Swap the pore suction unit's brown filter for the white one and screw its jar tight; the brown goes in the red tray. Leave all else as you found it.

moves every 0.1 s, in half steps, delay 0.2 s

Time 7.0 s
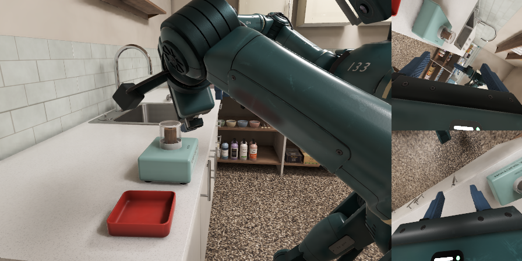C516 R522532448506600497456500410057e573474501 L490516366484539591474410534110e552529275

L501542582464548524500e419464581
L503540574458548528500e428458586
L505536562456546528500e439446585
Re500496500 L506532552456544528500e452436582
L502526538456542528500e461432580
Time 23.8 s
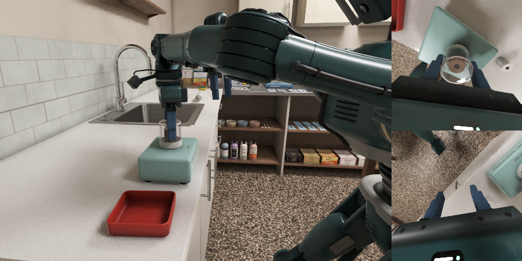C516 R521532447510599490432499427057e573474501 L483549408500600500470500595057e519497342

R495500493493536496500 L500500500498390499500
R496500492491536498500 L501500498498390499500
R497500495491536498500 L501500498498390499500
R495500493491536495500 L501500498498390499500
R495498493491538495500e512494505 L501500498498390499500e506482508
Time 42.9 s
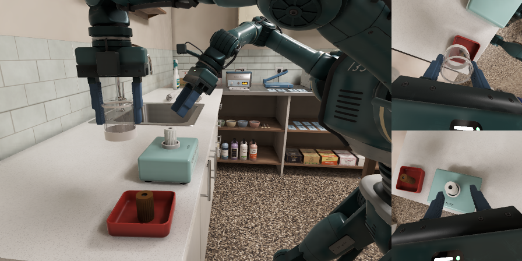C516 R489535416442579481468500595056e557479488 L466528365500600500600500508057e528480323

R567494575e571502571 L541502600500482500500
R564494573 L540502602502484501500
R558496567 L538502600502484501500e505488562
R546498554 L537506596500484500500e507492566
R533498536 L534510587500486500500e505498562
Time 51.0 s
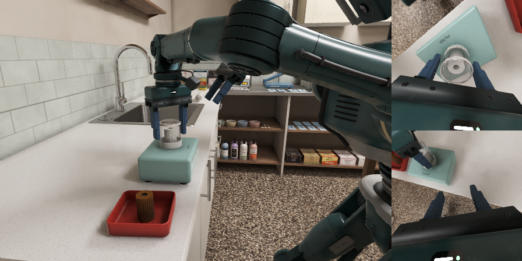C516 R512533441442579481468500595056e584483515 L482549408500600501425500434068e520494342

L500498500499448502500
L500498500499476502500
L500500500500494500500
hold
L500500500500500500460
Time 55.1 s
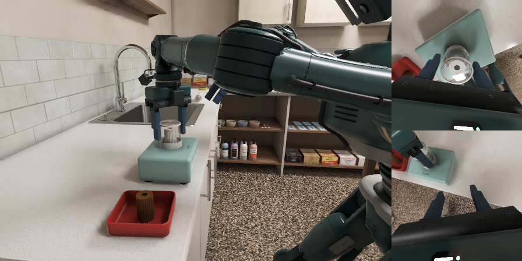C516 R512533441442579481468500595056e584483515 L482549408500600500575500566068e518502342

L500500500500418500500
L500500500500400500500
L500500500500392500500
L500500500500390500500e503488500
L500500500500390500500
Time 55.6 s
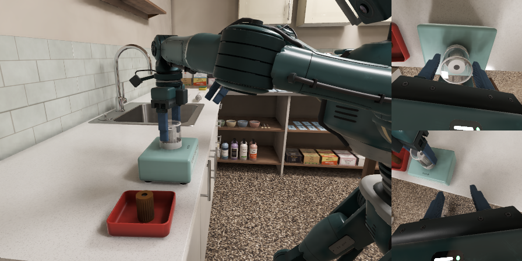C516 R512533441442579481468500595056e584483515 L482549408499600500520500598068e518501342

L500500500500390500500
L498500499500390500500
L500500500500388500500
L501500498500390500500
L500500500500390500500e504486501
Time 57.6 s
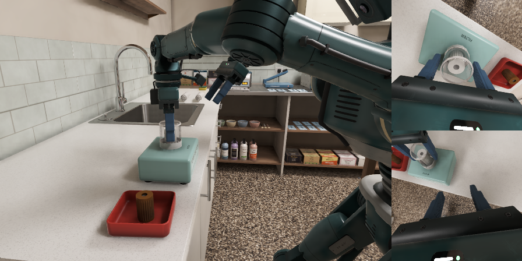C516 R512533441442579481468500595056e584483515 L482549408500600500511500401068e521491343

L500500500500500500460
L500500500500500500460
L500500500500504500490
L500500500500524500490
L500500500500550500490
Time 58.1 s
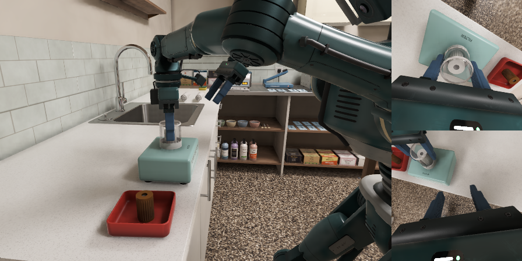C516 R512533441442579481468500595056e584483515 L482549408500600500510500401057e521491343

L500500500500574500500
L500500500500590500500
L500500500500598500500
L500500500500600500500
L500500500500600500500e498506499
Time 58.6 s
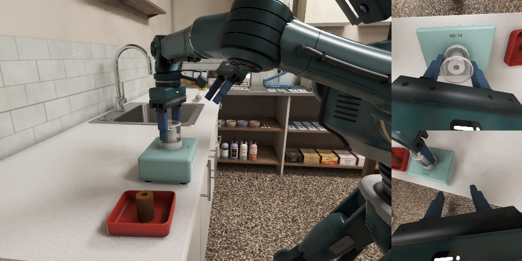C516 R512533441442579481468500595056e584483515 L482549408500600500453500412057e520493343

L500500500500600500500
L500500500501600498500
L500500500501600498500
L500500500501598498500
L500500500501600498500
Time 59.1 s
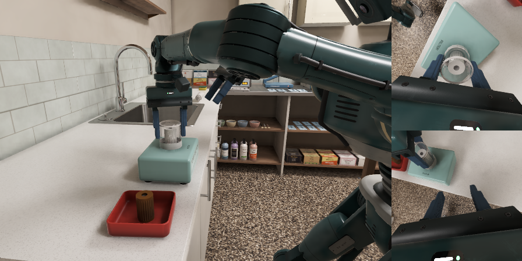C516 R512533441442579481468500595056e584483515 L482549408500600500402500482057e519495342

L500500500501600498500
L500500500501600498500
L500500500501600498500e498504499
L500500500501600498500
L500500500501600498500
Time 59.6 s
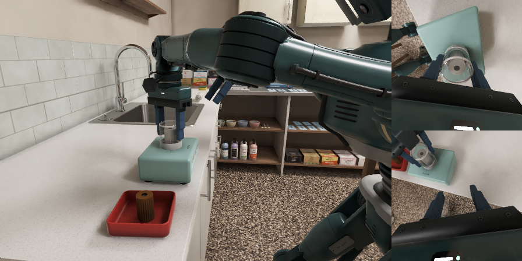C516 R512533441442579481468500595056e584483515 L482549408499600500425500567057e519498342

L500500500501596498500
L500500500500588497500
L500500500500574497500
L500500500501560498500
L502500501500550500500
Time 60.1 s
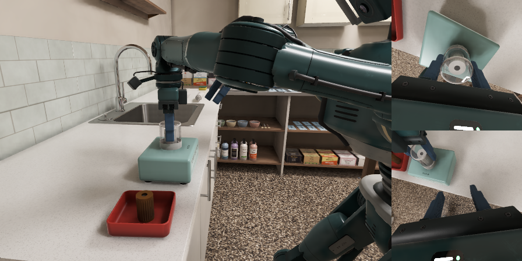C516 R512533441442579481468500595056e584483515 L482550408499600500500500600057e518500341

L502500501500548500490
L502500501500542500490
L502500501500526500490
hold
L503500500
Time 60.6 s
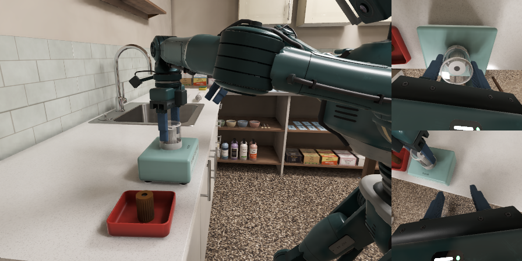C516 R512533441443580481468500595056e584483515 L482550408500600500536500593057e518501342

hold
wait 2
L503500500500516500500
L503500500500528500500
L502500501500534500500
L500500500500538500500
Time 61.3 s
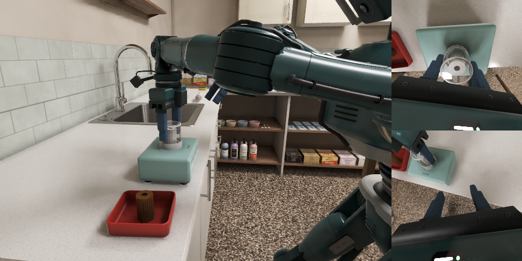C516 R512533441442579481468500595056e584483515 L482550407500600500542500591057e518501342

L502500501500538500500
L500500500500532500500
L499500502500522500500
L500500500500512500500
hold
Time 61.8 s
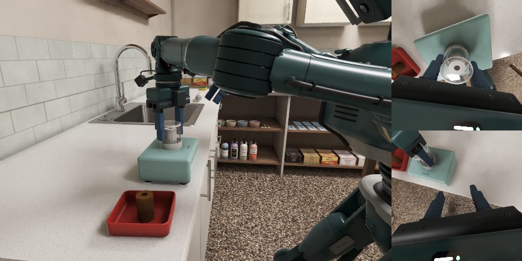C516 R512533441442579481468500595056e584483515 L482550407500600500564500577058e518502342

hold
L500500500500504500511
hold
hold
L500500500
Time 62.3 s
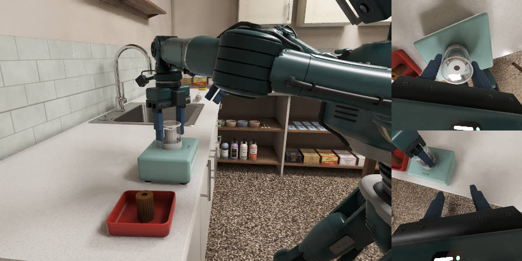C516 R512533441442579481468500595056e584483515 L482550408500600500566500575067e518502342

L500500500500488500500
L500500500500464500500
L500500500500440500500
L500500500500418500500e503488500
L500500500500406500500
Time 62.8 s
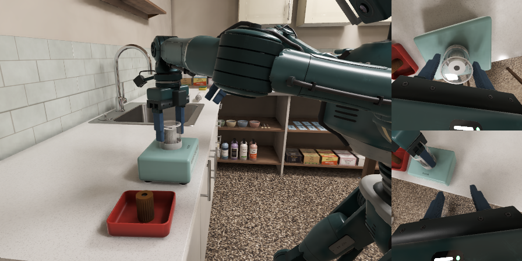C516 R512533441442579481468500595056e584483515 L482550408500600500553500585068e518502342

L500500500500404500500
L500500500500404500500
L500500500500402500500
L500500500500410500500
L500500500500426500500
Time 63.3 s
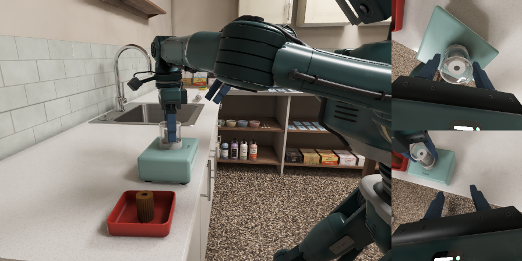C516 R512533441442579481468500595056e584483515 L482550408500600500471500596068e518500342

L500500500500450500500
hold
L500500500500494500500
hold
L500500500500500500460
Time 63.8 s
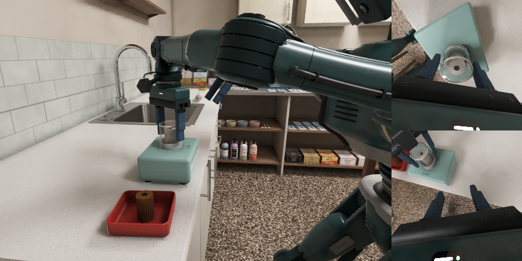C516 R512533441442579481468500595056e584483515 L482550408500600500430500572068e518499342

L500500500500502500460
L500500500500500500460
L500500500500500500460
L500500500500500500490
L500500500500500500490
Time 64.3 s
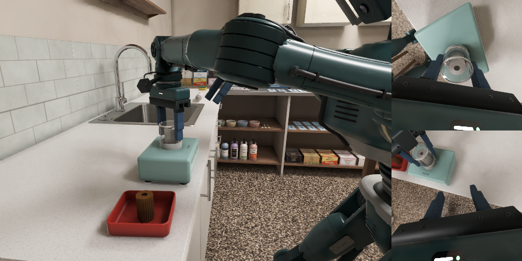C516 R512533441442579481468500595056e584483515 L482550408500600500430500572057e518499342

L500500500500506500490
L500500500500518500500
L500500500500530500500
L500500500500538500500
L502500501500540500500
L502500501500538500500
L502500501500530500500
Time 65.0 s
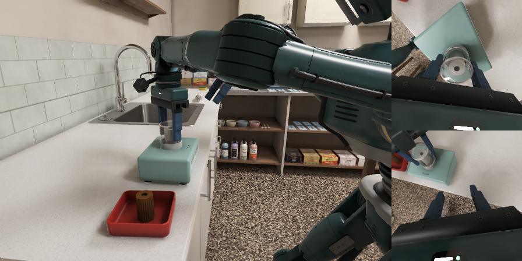C516 R512533441442579481468500595056e584483515 L482550407500600500443500582058e518499341

hold
hold
hold
L502500501500516500500
L502500501500528500500
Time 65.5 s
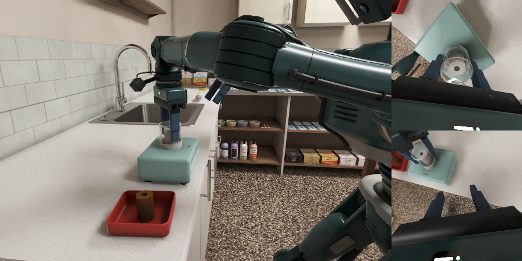C516 R512533441443580481468500595056e584483515 L482550407500600500456500590057e518500341

L500500500500536500500
L499500502500536500500
L499500502500536500500
L502500501500534500500e500496503
L500500500500524500500
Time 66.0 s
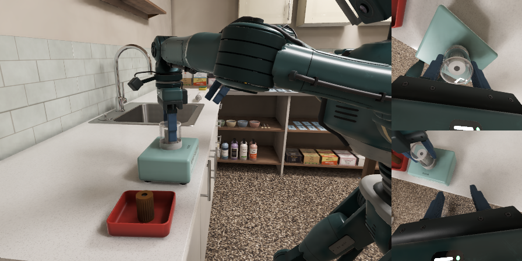C516 R512533441442579481468500595056e584483515 L482550407499600500476500597058e518500341

hold
hold
L499500502500506500522
hold
hold
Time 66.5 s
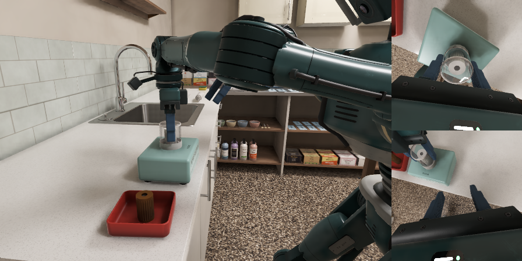C516 R512533441442579481468500595056e584483515 L482550407499600500486500599057e518500341

hold
hold
hold
L500498500
L500486500
L500468500
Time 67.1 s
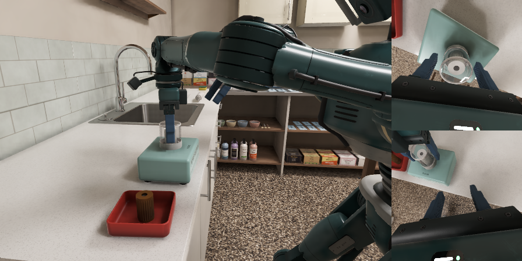C516 R512533441442579481468500595056e584483515 L482550408499600500489500599080e518500342

L500442500
L501422498
L507414495
L517414489
L534426479
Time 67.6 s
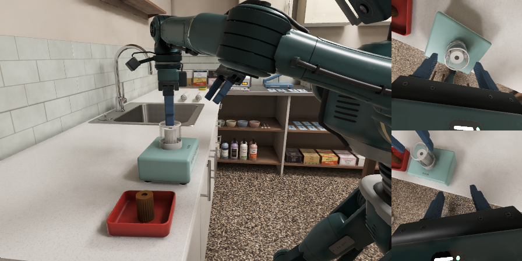C516 R512533441442579481468500595056e584483515 L483536407499600500489500599080e520495343

L546442471
L542462475
L528476482
L515490492
hold
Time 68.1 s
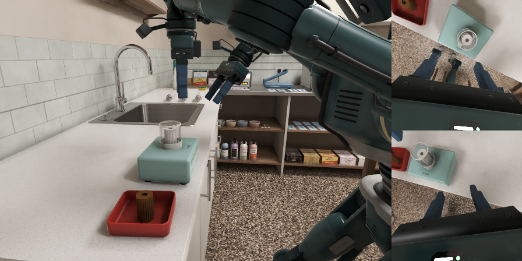C516 R512533441442579481468500595056e584483515 L492521402499600500489500599080e523487337

hold
L500500500
hold
hold
hold
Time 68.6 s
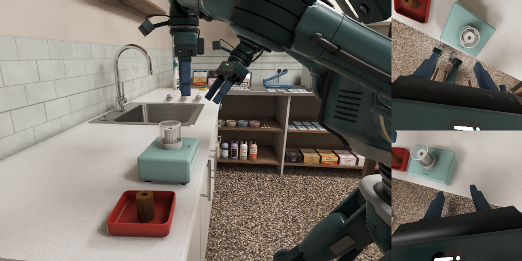C516 R512533441442579481468500595056e584483515 L493520401500600500489500599080e523486335

hold
hold
hold
hold
hold
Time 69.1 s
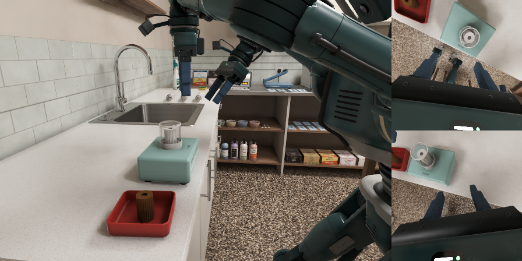C516 R512533441442579481468500595056e584483515 L493520401500600500489500599080e523486335

done
